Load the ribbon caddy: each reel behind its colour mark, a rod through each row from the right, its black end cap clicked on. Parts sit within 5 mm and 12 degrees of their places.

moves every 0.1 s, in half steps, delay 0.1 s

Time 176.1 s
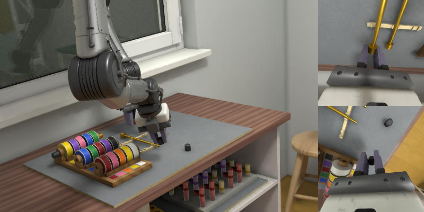C518 R487637586520593531598482490018e459562500 L463645650500600500420500440018e437536694

R458488490492474471500 L518496496498526499500
R460488491492474471500 L516498495498526499500
R457488492492474471500 L516500495500526500500
R457488492492474471500 L516500495500526500500
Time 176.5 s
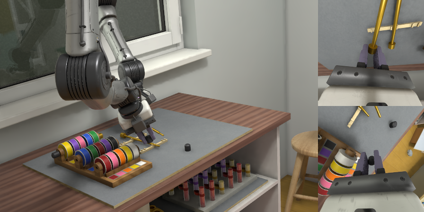C518 R479635584532590531593464508018e452560496 L467644649500600500411500455018e442537698

R458490490492474471500 L516500495500526500500
R458490490492476471500 L516500495500526500500
R456492489492476471500 L516500495498526499500
R456492489492474471500 L515500497498526499500
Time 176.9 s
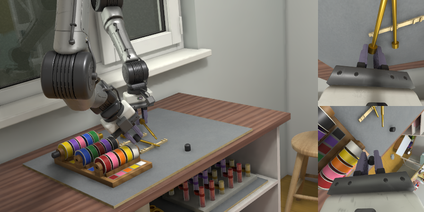C518 R468632582546582534578444529018e445558493 L470644647500600500403500476018e448539700

R458492490492474471500 L515500497500526500500
R458494490492474471500 L516500495499526502500
R455494491492474471500e488494494 L517500493499524502500
R457496492492476471500e492494494 L516500495500524500500
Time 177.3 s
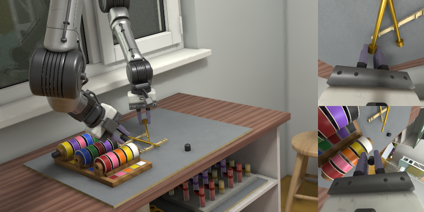C518 R459630579556573539557432546018e440556491 L474645647500600500400500495018e455541702

R458496490492476471500 L514500494500526500500
R454496488492474471500 L515500497500526500500
R454498488492474471500 L515500497498526499500
R454500490492474471500 L516500495498526499500
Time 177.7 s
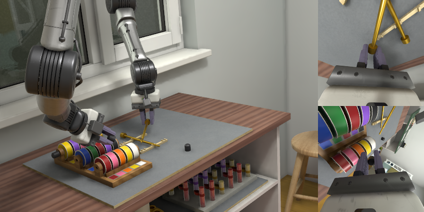C518 R451630577562564545535426557018e438555490 L477645646500600500401500511018e460542703

R455500491492474471500 L514500494500526500500
R456500489491474473500 L514500494500526500500
R456502489491476473500 L516500495500526500500
R454504488492476471500 L516500495499526502500
